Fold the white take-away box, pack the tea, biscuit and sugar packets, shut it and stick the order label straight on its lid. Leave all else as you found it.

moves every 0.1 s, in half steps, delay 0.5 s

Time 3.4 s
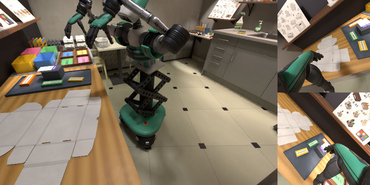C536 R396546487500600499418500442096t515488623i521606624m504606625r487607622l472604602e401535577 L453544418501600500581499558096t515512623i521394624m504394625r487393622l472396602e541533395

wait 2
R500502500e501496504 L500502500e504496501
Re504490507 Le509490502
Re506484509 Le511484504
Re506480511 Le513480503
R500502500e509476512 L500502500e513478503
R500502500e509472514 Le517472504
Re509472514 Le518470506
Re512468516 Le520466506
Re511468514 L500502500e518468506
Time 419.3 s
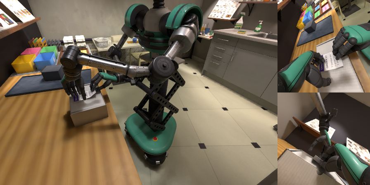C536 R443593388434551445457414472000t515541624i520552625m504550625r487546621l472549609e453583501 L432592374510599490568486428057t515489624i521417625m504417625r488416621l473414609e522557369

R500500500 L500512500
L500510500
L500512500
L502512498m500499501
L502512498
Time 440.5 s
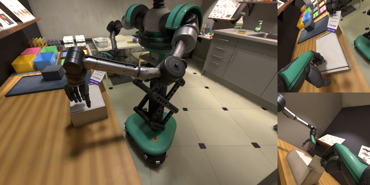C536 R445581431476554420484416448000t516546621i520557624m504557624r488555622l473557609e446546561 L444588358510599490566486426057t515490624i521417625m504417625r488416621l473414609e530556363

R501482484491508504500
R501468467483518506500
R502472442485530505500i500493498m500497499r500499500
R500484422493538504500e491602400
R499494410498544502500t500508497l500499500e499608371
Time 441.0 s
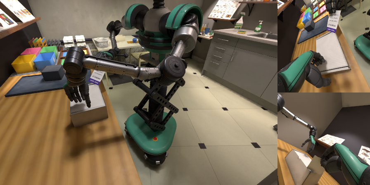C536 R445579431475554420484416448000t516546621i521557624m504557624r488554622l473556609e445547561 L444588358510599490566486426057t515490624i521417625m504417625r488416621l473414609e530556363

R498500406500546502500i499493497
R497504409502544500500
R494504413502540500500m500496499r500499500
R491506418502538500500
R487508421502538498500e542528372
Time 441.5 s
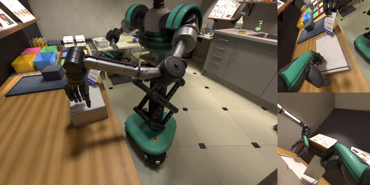C536 R444574418455545423477411461000t516546621i521556625m504557625r488553622l473555609e444562548 L444588358510599490566486426057t515490624i521417625m504417625r488416621l473414609e530556363

R485508421503538497500
R487506427502534498500
R492504455502520500500
R499500484
hold
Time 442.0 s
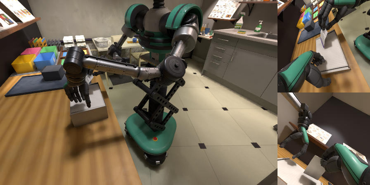C536 R440575396430547446463412472000t516546621i521556624m504556625r488552622l473554609e451583512 L444588358510599490566486426057t515490624i521417625m504417625r488416621l473414609e530556363

hold
R498504500500494498500
R498512498501486496500
R502520502503482495500
R508524507503484495500
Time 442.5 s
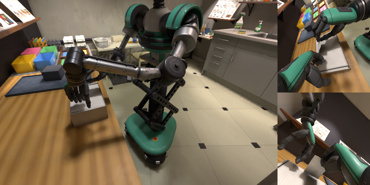C536 R438577384422548461457413478000t516546621i521556624m504556625r488552622l473554609e460584490 L444588358509599490566486426057t515490624i521417625m504417625r488416621l473414609e530556363

R515528511t501509496
R519532510502496498500
R522534508503498495500
R520532508503500495500
R516528507503502495500e507504503
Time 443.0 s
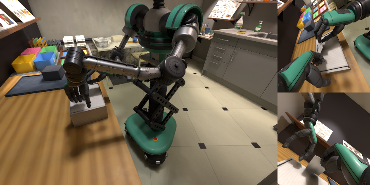C536 R438580384427551454457414473000t516546621i521556624m504556625r488552622l473554609e458584494 L444588358510599490566486426057t515490624i521417625m504417625r488416621l473414609e530556363

R511526506
R509522504503500495500
R507520503
R504514501
R502512502
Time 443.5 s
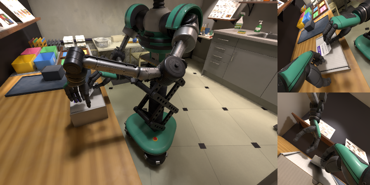C536 R443588386430554454455416470000t516546621i521557624m504556625r488552622l473554609e460586498 L444588358510599490566486426057t515490624i521417625m504417625r488416621l473414609e530556363

R500510502i500492498r500498499
hold
hold
hold
L479508527
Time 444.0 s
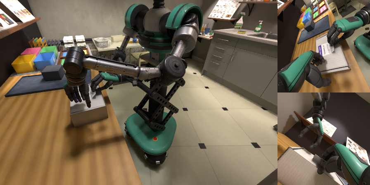C536 R445593387432557454453418468000t516546621i521557625m504556625r487552622l473554609e461587498 L444588358509599490566486426057t515490624i521417625m504417625r488416621l473414609e530555363

L459514556
L449516570
L454514565
L471514547
Rt500510496i499492497l500499500 L487516525
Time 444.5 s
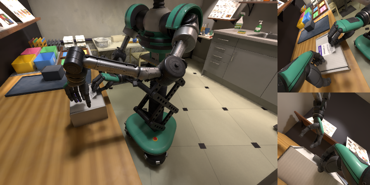C536 R445594387432557454453418468000t516545621i521557625m504556625r487553622l473554609e461588499 L444588358509599490566486426057t515490624i521417625m504417625r488416621l473414609e530555363

L496516509
L499516504
L498514500
L500512500
L500512498
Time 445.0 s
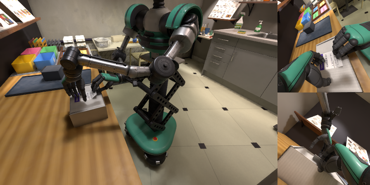C536 R445594387432557454453418468000t516545621i521557625m504556625r487553622l473554609e461588498 L434592373510599489566486426057t515490624i521417625m504417625r488416621l473414609e523557369

L502512498
Li500498501m500498501
L502510498
L502504498i500497501
L502498498i500497500m500497501
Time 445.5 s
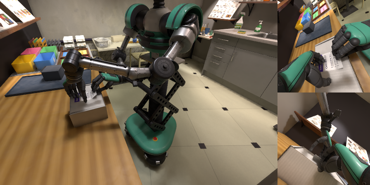C536 R445594387432557454453418468000t516545622i520556625m504555625r487553622l473553609e461587499 L433595374509599490566487426056t515490624i521419625m504418625r488416621l473414609e523559370

Rt500511495i500491497 L502492500i500497500
L507488503
L524490509i500501500m500501500e523502485
L540496516
L534506513
L516512507
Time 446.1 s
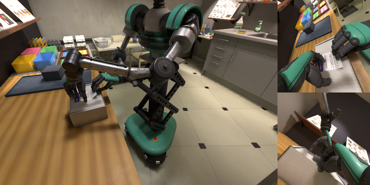C536 R445594387432557454453418468000t516545622i520556625m504555625r487553622l473553609e461588499 L433594374509599490566487426057t515490624i521417626m504417625r488416621l473414609e523559370

L505516503
L500514500
L500512500
L500514498m500499500
hold
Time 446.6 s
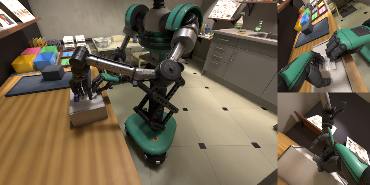C536 R445594387431557454453418468000t516545622i521556625m504555625r487553622l473553609e461588499 L439593377509599489566486426058t515490624i521417626m504417626r488416621l473414609e529561367

hold
Rt499512495r500499500 L502512498i500499500m500498500
Rt499509496i500493497m500498499
R498500498t500503499i500498499m500499500r500499500 Lm500497500
R498498498t500499500i500501500m500501500r500500499l500501500 Li500499500
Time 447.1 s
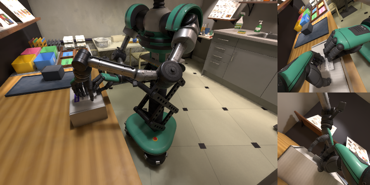C536 R445594387431557454453418468000t516545622i521556625m504555625r487553622l473553609e461588498 L440595377508599490566487426057t515490624i521418626m504418625r488416621l473414609e530562367

Rt500498500i500501500m500501500r500501499l500502500
R498496498t500500499l500501500 Lm500498501
R498494498t500499500m500501500r500501500l500501500
R500494500t500498500i500503500m500503500r500503500l500503500
R500494500t499490501i500506500m500507500r501509500l500506500
Rt499487502m500507500r501511500l500510500
R500496500t498486502r500508500l500509500
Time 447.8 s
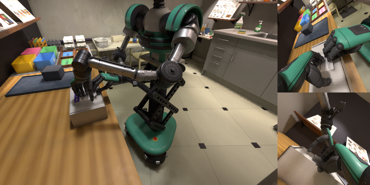C536 R445594387432557455453418468000t516544622i521558625m504556625r487553622l473554609e461588498 L440595377508599491566488426057t515490624i521417625m504417625r488416621l473414609e530562367

Rt498489501r500503500
Rt497492501 Lm500497502
hold
hold
Rt497495501
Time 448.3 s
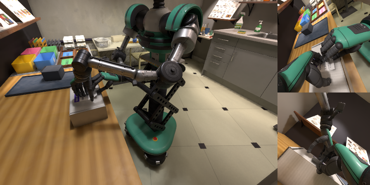C536 R445593387432557454453418468016t517533623i521563625m504563625r488563622l473563609e461587498 L440595377508599491566488426057t515490624i521417625m504417625r488416621l473414609e530562367

Rt496495501 Li499499501
hold
Rt496496501
R500502502 Lm500496501
R502502502 Li500498500
R505500503t497497500
R507498505 Li500498499
R507498505
R509500502t500499500
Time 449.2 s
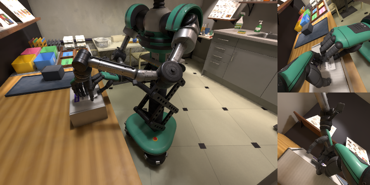C536 R445592387431557454453418469021t515528625i521564625m504564625r487565622l473567609e461587498 L440595377508599490566488426057t515490624i521417626m504417626r488416621l473414609e530562367

R506500501t501501500
hold
Rt502502500
Rt502503500
Li500500501
